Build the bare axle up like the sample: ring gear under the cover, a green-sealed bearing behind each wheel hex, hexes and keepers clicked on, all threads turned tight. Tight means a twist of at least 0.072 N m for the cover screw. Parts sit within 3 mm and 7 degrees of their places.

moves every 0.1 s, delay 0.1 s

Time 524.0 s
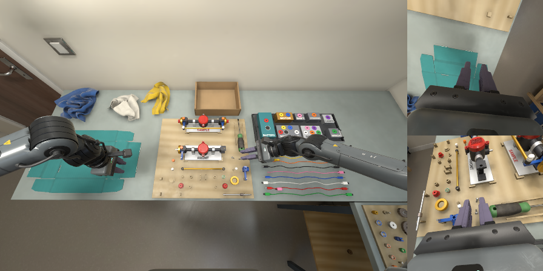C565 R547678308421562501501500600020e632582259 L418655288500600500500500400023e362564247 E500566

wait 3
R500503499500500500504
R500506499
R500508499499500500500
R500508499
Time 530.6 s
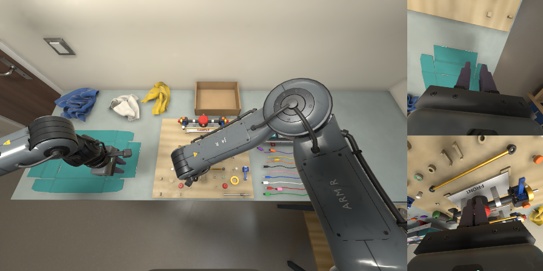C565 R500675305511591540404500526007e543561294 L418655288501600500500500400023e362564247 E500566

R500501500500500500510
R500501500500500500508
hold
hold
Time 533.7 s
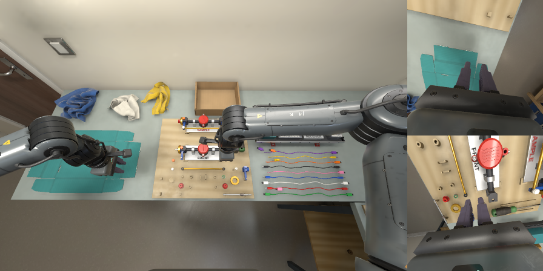C565 R523664302500600501500499600015e589563292 L418655288500600500500500400023e362564247 E500566

R529503466499500500500
R530508463e529502487
R530510464
R529512465
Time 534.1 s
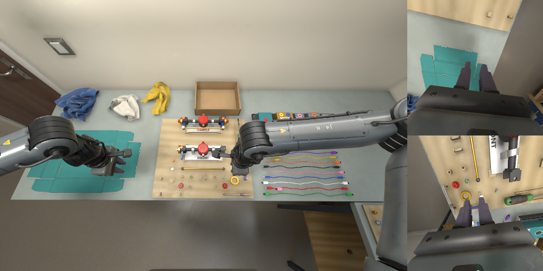C565 R536665286500600500501500600019e604564286 L418655288501600500500500400023e362564247 E500566

R529515465
R528518466
R526520468
R520519476
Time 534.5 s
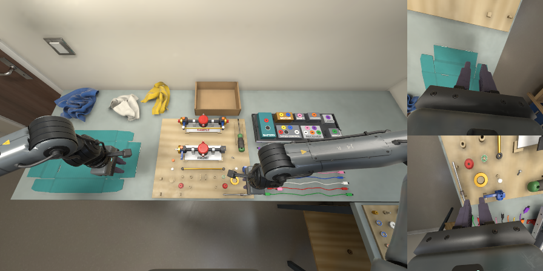C565 R549672271500600500501500600019e616571278 L418655288501600500500500400023e362564247 E500566

R514516484
R507509492e508509493
R502503497e503505497
Re500501500
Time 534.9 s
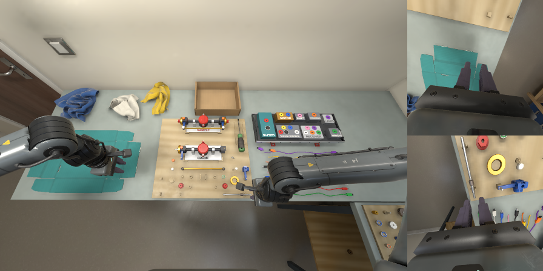C565 R554678264500600500501500600019e620575274 L418655288501600500500500400023e362564247 E500566

hold
hold
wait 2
R500513500
R499525500
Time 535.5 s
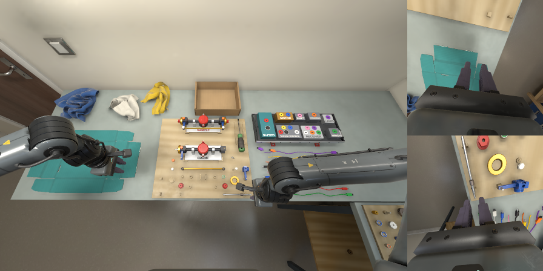C565 R554678265500600500501500600019e619576275 L418655288501600500500500400023e362564247 E500566

R499526499
R500520500
R500511499
R500504500
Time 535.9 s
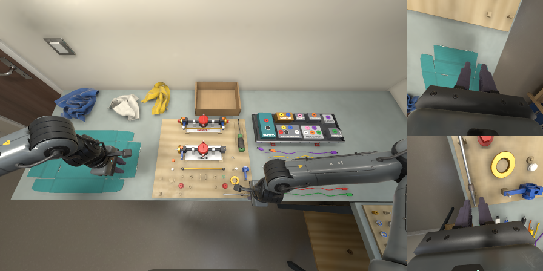C565 R554688265500600500501500600019e618582275 L418655288500600500500500400023e362564247 E500566

R500500500
hold
hold
hold
R500500500500499500480
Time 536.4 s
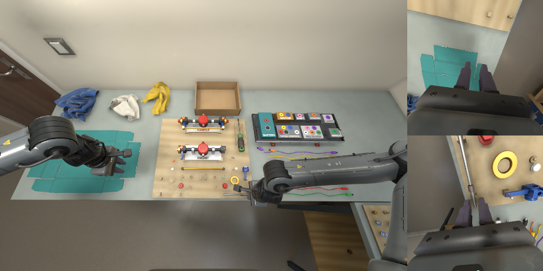C565 R554689264500600500501500600019e618582275 L418655288501600500500500400023e362564247 E500566

hold
hold
hold
hold
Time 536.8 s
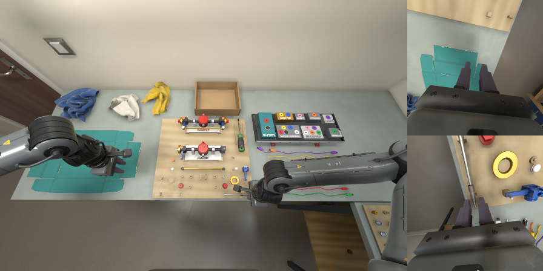C565 R554689264500600500500500600007e618582275 L418655288501600500500500400023e362564247 E500566

hold
hold
hold
R500496500
R500488501
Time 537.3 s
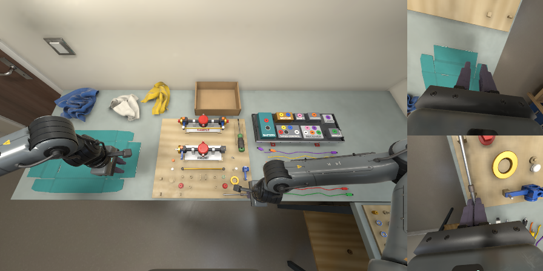C565 R554688264500600500500500600006e618582275 L418655288500600500500500400023e362564247 E500566

R501480507
R504474516
R507475527
R509482538
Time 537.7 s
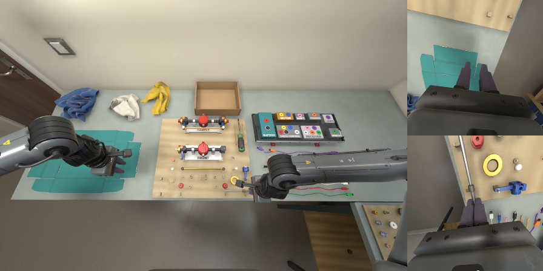C565 R555679269500600500500500600006e620577274 L418655288501600500500500400023e362564247 E500566

R509490545e502484500
R508497547 Le501499501
R506502547
R504505548
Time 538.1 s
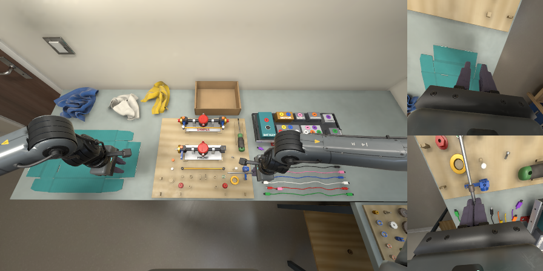C565 R559676292500600500500500600006e620569274 L418655289500600500500500400023e362564247 E500566

R500507547
R495506546
R490505539
R486502527
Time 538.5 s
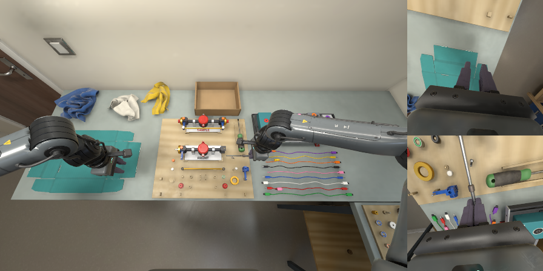C565 R558679310500600499500501600006e614570279 L418655288500600500500500400023e362564247 E500566

R488500515
hold
hold
hold
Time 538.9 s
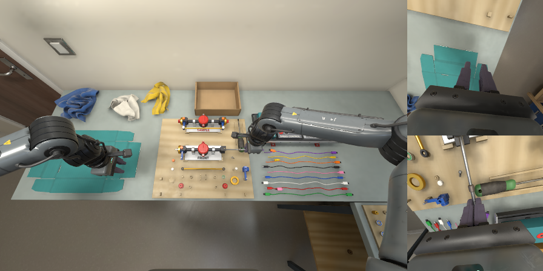C565 R554679315500600500500500600006e608571283 L418655288500600500500500400023e362564247 E500566

R500500500
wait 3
R497500500500501500500
R495500499
R494500500
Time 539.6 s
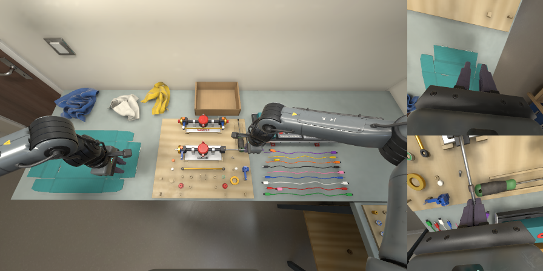C565 R553679315500600500501500600006e608571284 L418655288501600500500500400023e362564247 E500566

R495500500
R497500500
hold
hold
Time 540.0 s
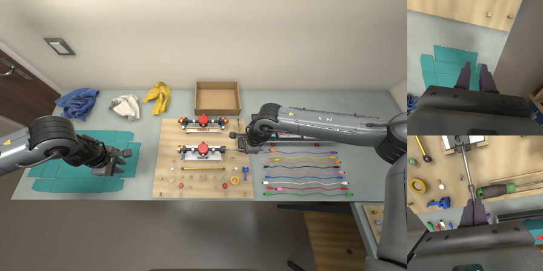C565 R552679315500600500501500600006e607572284 L418655288500600500500500400023e362564247 E500566

R490499500
R480499500
R475500501
R476500500
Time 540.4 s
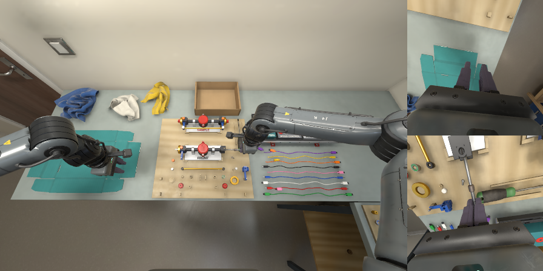C565 R546679315500600500501500600006e602572287 L418655288500600500500500400023e362564247 E500566

R479500500
R481500500
R486500500
R490500500
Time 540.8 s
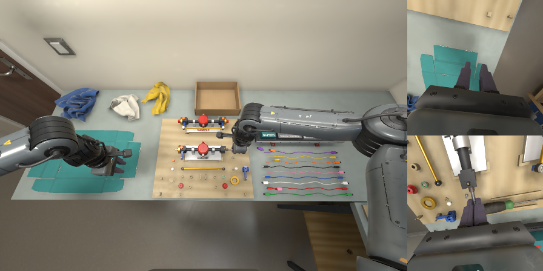C565 R537679315500600500501500600006e595573290 L418655288500600500500500400023e362564247 E500566

R492500500
R492500500
R495500500
hold
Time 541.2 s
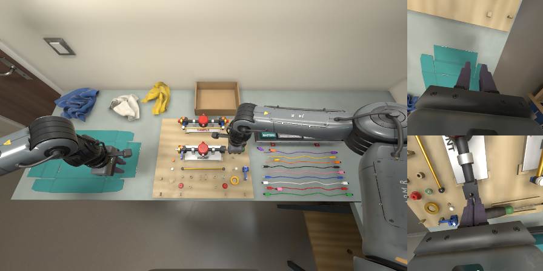C565 R533679315500600500501500600006e593574291 L418655288500600500500500400023e362564247 E500566

hold
R500500500500500500528
hold
hold
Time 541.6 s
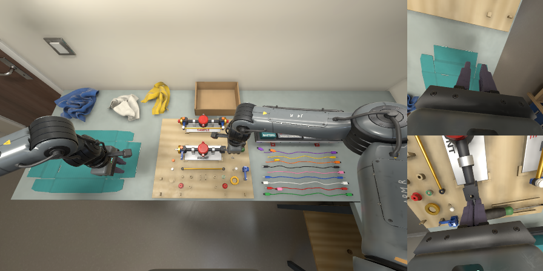C565 R533679315500600500501500600009e593574291 L418655288501600500500500400023e362564247 E500566

hold
hold
hold
R500495500
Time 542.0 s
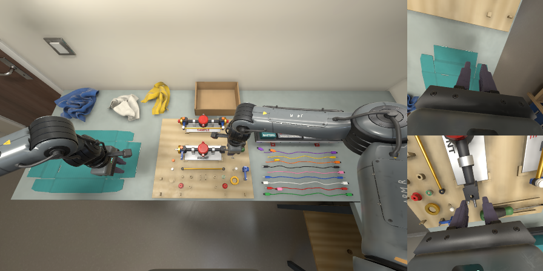C565 R533679315500600500501500600034e593574291 L418655288501600500500500400023e362564247 E500566

R500486500
R506480496
R516480487
R525486477
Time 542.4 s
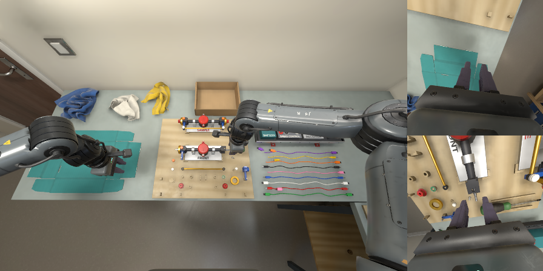C565 R535673314500600500501500600034e595571290 L418655288501600500500500400023e362564247 E500566

R532495471
R535504468
R534511468
R528516473499499500500e524505482
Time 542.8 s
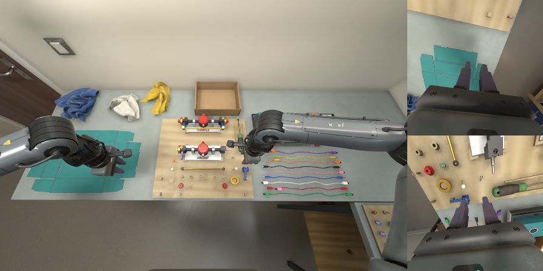C565 R549672301500600500501500600034e610569282 L418655288501600500500500400023e362564247 E500566

R520518481
R512513490
R505506496
hold
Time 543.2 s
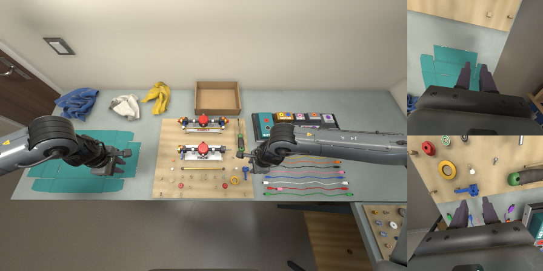C565 R557678294500600499500501600034e618571276 L418654288501600500500500400023e362564247 E500566

R500500500
hold
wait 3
R499513501501500499500
R499526501
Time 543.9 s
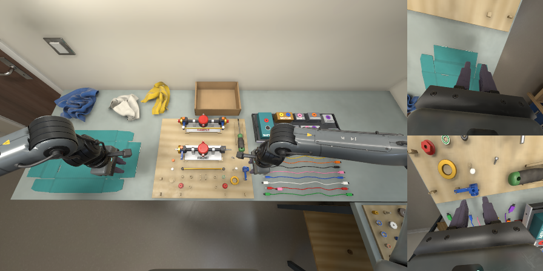C565 R557678294500600500500500600034e618571276 L418655288501600500500500400023e362564247 E500566

R499526499
R500520499
R500511500
hold
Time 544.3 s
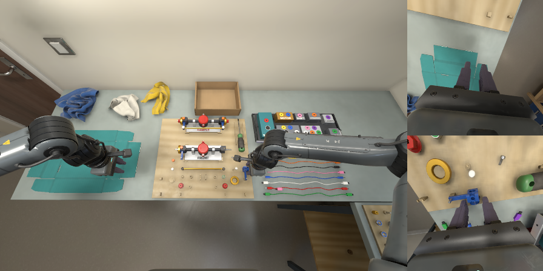C565 R557689293501600500500500600034e615578278 L418654288500600500500500400023e362564247 E500566

R500500501
hold
R500500500500500500466
hold
hold
